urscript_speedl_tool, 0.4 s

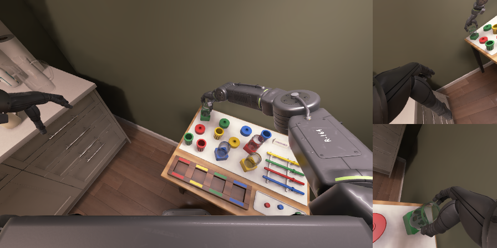R 117 603 548, 0 100 0, -48 0 88, 61, tips 13 2 105, 20 77 106, 5 75 105, -8 34 55, -18 33 50. L -390 342 261, 0 100 0, -26 0 -97, 81, tips 13 10 103, 18 -89 104, 3 -90 105, -11 -90 102, -24 -88 86. Base. Head 0 55. Camera 1560, 0 82 57, 100 0 0

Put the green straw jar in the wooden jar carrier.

speedl(in_tool([0.000, 0.000, 0.018, 0.00, 0.00, 0.00]), a=5) # right
rq_move(99) # right
set_thumb([0.000, 0.011, 0.000]) # right
set_index([0.000, -0.012, 0.000]) # right
set_middle([0.000, -0.014, 0.000]) # right
set_ring([0.000, 0.000, 0.000]) # right
set_little([0.000, 0.000, 0.000]) # right
speedl(in_tool([0.000, 0.000, 0.000, 0.00, 0.00, 0.00]), a=5) # left
rq_move(0) # left
set_thumb([0.000, 0.000, 0.000]) # left
set_index([0.000, 0.000, 0.000]) # left
set_middle([0.000, 0.000, 0.000]) # left
set_ring([0.000, 0.000, 0.000]) # left
set_little([0.000, 0.000, 0.000]) # left
set_base([0.000, 0.000, 0.000])
set_head([0.00, 0.00])
